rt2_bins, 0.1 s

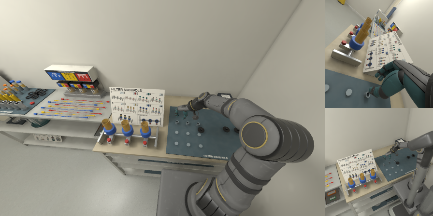R 466 100 1007, 0 0 -100, 46 89 0, 27, tips 12 20 105, 18 59 106, 4 59 105. Base. Camera 19 168 1550, 68 8 -73, 11 -99 0

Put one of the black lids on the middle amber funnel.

0 131 115 117 128 128 130 165 128 128 128 128 128 128 128 128 128 128 128 128
